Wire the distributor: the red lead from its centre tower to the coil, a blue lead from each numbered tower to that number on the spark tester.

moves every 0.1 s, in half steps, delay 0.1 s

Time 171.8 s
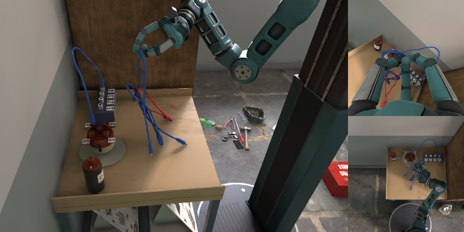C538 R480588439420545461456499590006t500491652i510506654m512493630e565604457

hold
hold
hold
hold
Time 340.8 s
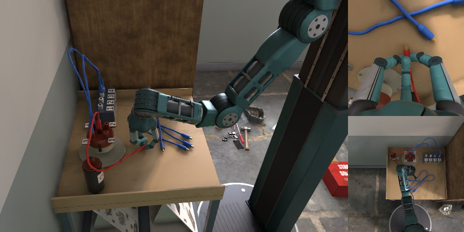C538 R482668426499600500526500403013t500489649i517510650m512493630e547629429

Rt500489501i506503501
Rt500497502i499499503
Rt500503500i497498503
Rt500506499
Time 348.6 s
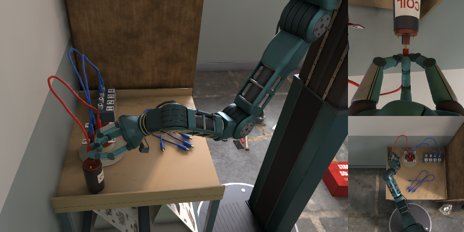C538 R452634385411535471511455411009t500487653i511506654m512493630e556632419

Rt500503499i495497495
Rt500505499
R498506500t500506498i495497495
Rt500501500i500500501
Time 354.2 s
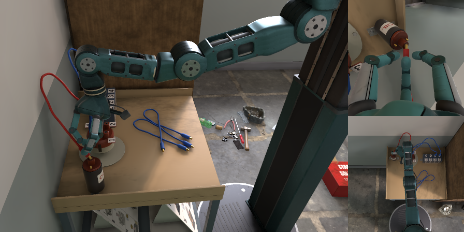C538 R444637389478574436459434437026t500475652i522513653m512493630e514587428

hold
hold
hold
Rt500517500i490494501
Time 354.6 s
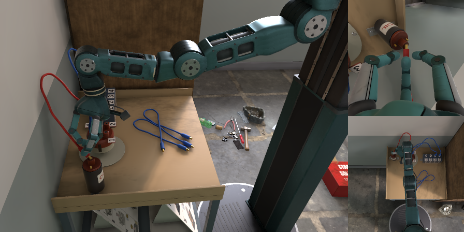C538 R444638389478574436459434437026t500475652i522513653m512493630e514586428

hold
Ri488493500
Rt500506499i488493498
Rt500509498i485491496
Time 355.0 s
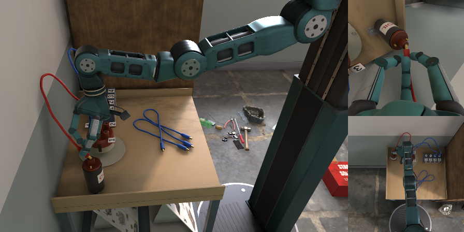C538 R444638389478574436459434437012t500488654i516509655m512493630e514586428

Rt500512496i483490494
Rt500516493
Rt500519490
Rt500520487
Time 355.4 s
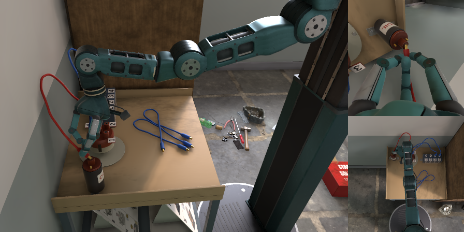C538 R444638389478574436459434437011t500489655i515508657m512493630e514586428

Rt500521485
hold
hold
R499500506
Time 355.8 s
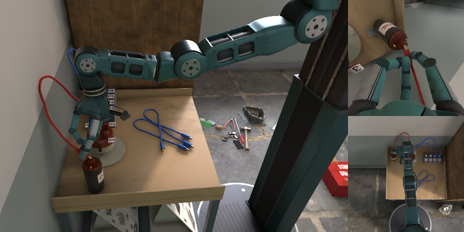C538 R444638388478574436459434437009t500496650i517510659m512493630e514586428

hold
hold
R499500504501500504500
R502496502505504511500
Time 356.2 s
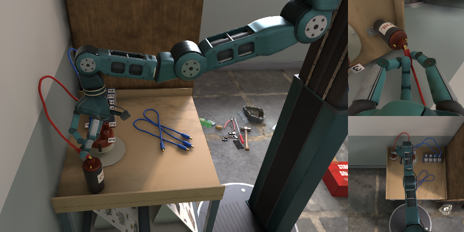C538 R444637388478574436459433437009t500496650i517510659m512493629e514586428

R506492503505506519500
R510488501508510529500
R514486500509512538500
R519486495510514544500
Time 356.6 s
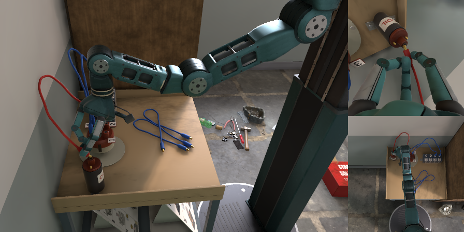C538 R445636389463572441466431436008t500496649i518510659m512493629e520599427

R521488493510516548500t500491506
R523492491510516548500t500486508
R523494493512516548500t500483509
R521498495512516548500
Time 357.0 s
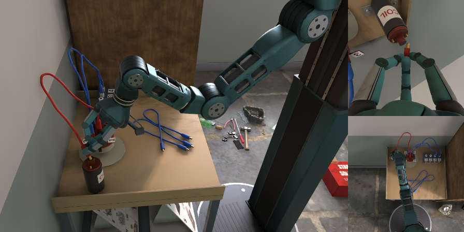C538 R448633388436559451483427434010t500484657i509505656m512493630e534617424

R519500495510516546500t500505498i491495495
R517502496509514540500t500511495
R511500495506510527500t500511494
R506502497504504517500
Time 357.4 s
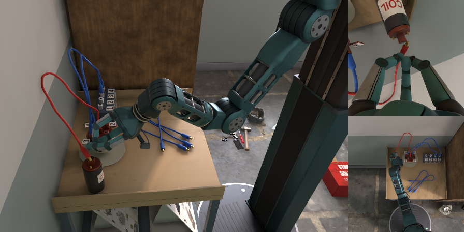C538 R452632387416540463497429429002t500486655i499500650m512493630e549629422

hold
Rt500504498
hold
hold
R504498503
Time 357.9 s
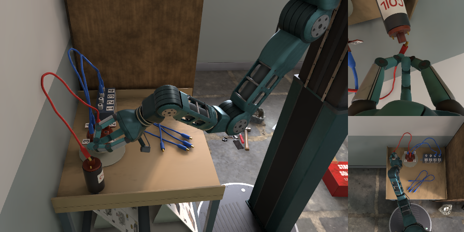C538 R452632387414536464500430429001t500487654i499500650m512493630e553631422

R508498503496500497500
R509498505493500491500
R505498507486500482500
R499498508479498473500
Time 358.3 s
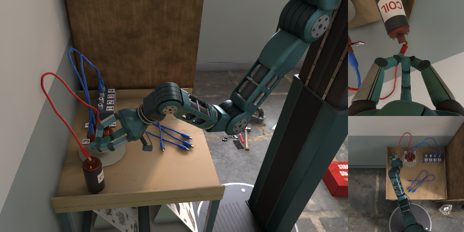C538 R453632388416539463497428431001t500487654i499500650m512493630e553631423

R493502509474496468500
R489502509473494464500
R487502508471494464500
R489500509472492466500
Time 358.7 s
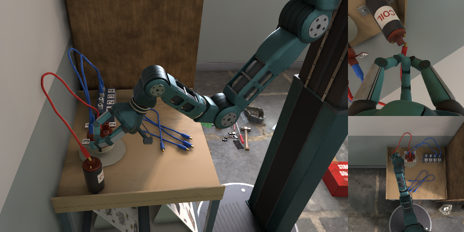C538 R452633389427549453481419445001t500487654i499500650m512493630e545627425

R491502509474492470500
R493500507479492477500
R495502505486496486500
R498500502
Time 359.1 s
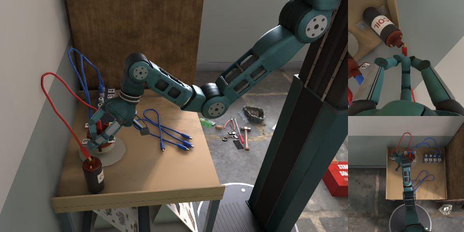C538 R451633390439553441468415458001t500487654i499500650m512493630e536621430

R500500500498498498500
hold
R500500500
Rt500493498i508504500
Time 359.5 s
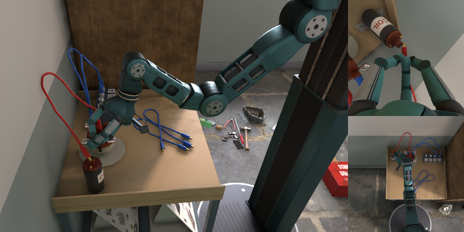C538 R451633390441553439467415459001t500487654i499500650m512493630e535620431

Rt500490498i508504501
Rt500490499i508504501
Ri508505500
Rt500498500i508505500
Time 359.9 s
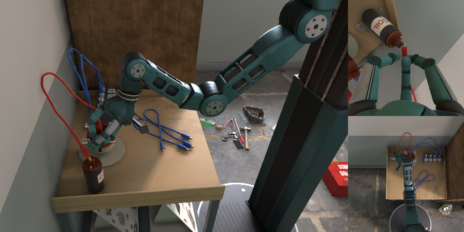C538 R451633390441553439467415459012t500477652i506504651m512493630e535620431

Ri509505501
Ri510506502
hold
Ri505503501
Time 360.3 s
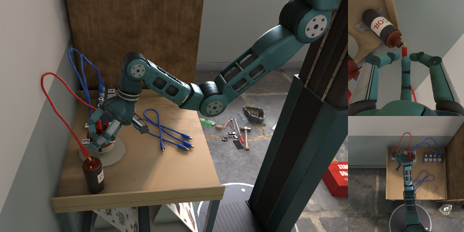C538 R451633390441553439467415459021t500477652i517510652m512493630e535620431

hold
hold
hold
R496502497502498498500
R493504495503496494500
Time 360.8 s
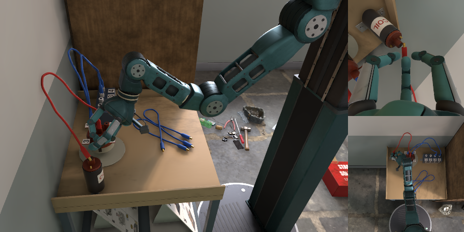C538 R451633390441553439467415459023t500477652i520512652m512493630e535620431

R487506494503494492500
R485510494503492490500
R483510494505490491500
R485510494506490489500
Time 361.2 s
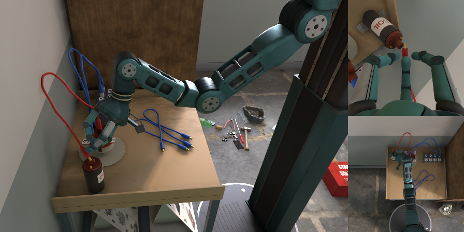C538 R448635389447558438464418455023t500477652i520512652m512493630e531616430

R487506494503492490500
R491504495503494492500
R494502497
hold
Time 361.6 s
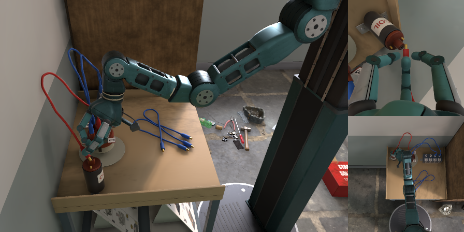C538 R446636388454562437462422451023t500477652i520512652m512493630e526610429

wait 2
Rt500511500i490494498
Ri484491492
Ri484491491
Rt500505499i485491490
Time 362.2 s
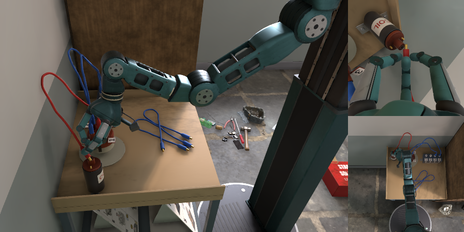C538 R446636388454562437462422451013t500484653i513508650m512493630e526609429

Rt500509497i485492490
Rt500515495i486492490
Rt500520491i486492490
Rt500523488
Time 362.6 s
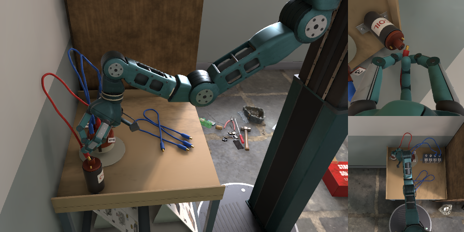C538 R446637388454562437462422451011t500483655i510505648m512493630e526609429

Rt500522489
hold
hold
hold
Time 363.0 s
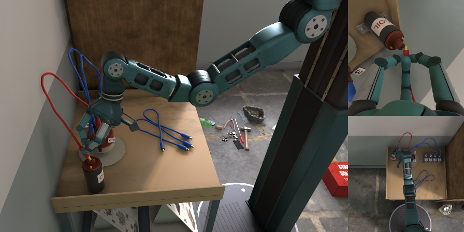C538 R446637388454562437462422451010t500488654i512507649m512493630e526609429

R502496500501500504500
R502492498505500509500
R505486497512500516500
R509482493519500525500
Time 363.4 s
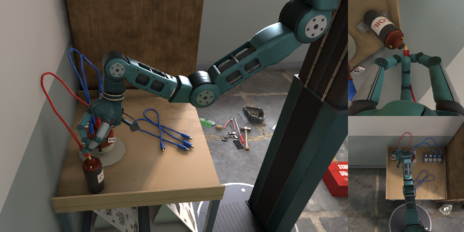C538 R446636388452562438464422450010t500488654i512507649m512493630e527611429

R511484493524500532500
R513486494527500536500
R513490496529502538500
R513494494529502540500
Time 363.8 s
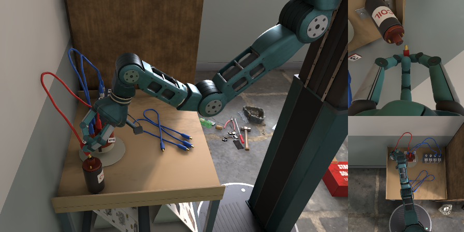C538 R448632387440560447480425437010t500488654i512507649m512493630e533617424

R513496494529502540500
R513498494529500540500
R513502494529500538500
R513504494526500534500
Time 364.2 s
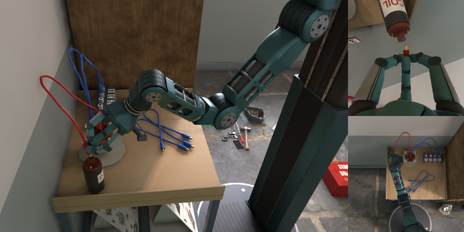C538 R450631386424551459499436423010t500488654i512507649m512493630e544625421

R511504495519500527500
R506504497512500518500
hold
R500500500502502502500
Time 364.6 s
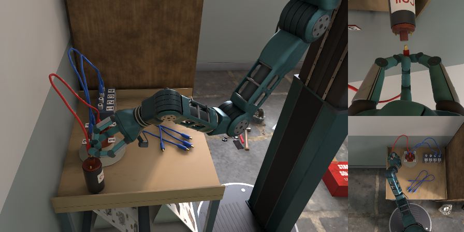C538 R452632385415540465511449415010t500488654i512507649m512493630e553630420

hold
R500500500
hold
hold
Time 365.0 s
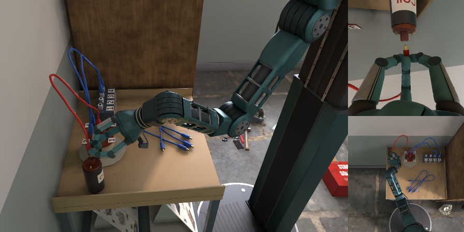C538 R452632385415540466510450414010t500488654i512507649m512493630e553630420

R500504502
R499508504
R499514504
R500516502498500500500
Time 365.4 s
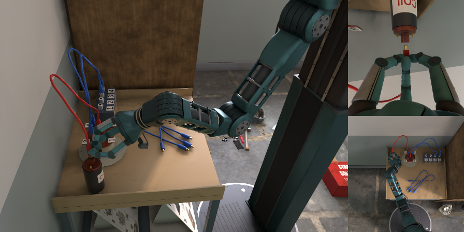C538 R451633386415540466510450414010t500488654i512507649m512493630e553630420

R500516502
R500512502
hold
hold
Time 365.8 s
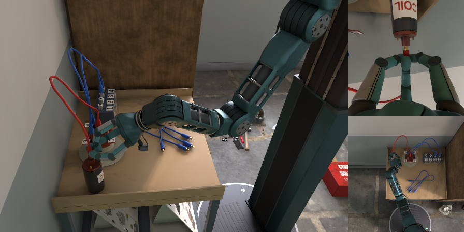C538 R451634386414539466511449415010t500489654i513507649m512493630e554631421

hold
R500508500
hold
hold
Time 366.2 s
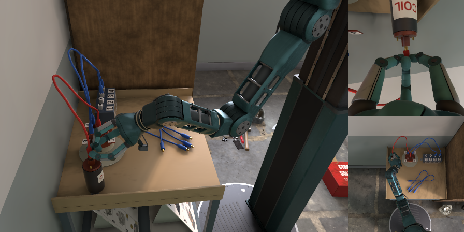C538 R451635386414539466511449415010t500489654i513507649m512493630e554631421

hold
R500510500
R502514500
R502518500
R500520500
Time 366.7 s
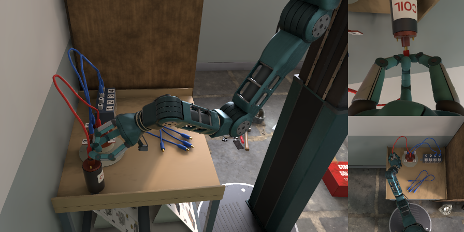C538 R451635386414538466511449415010t500489654i513507649m512493630e554631421

hold
hold
R500514502
hold
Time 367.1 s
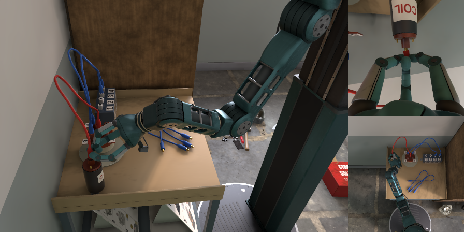C538 R452635386414538466511448415009t500489653i513507649m512493630e554632421

R500516502
R500520502
R500524502
R497528504
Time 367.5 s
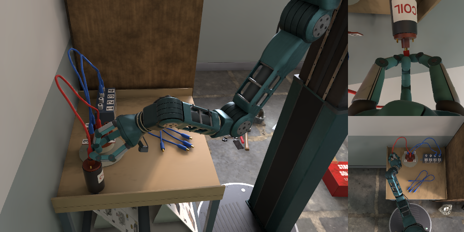C538 R452636386414538466511448415009t500489653i513508649m512493630e555632421

R497532504503500496500
Rt500498499
Rt500496498
R497528506t500492499
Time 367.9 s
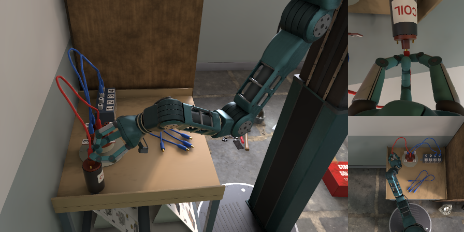C538 R452636386414537465512448415009t500490653i513508649m512493630e555632422

Rt500499497
Rt500508495
Rt500519491
hold
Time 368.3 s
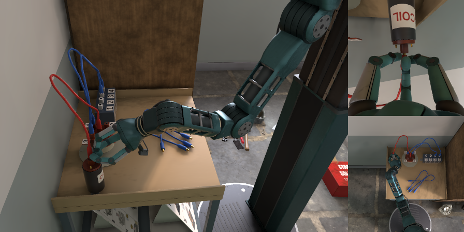C538 R452638385414538465512449415011t500481652i507504646m512493630e555632422

Rt500514495
Rt500523489
hold
Rt500524489
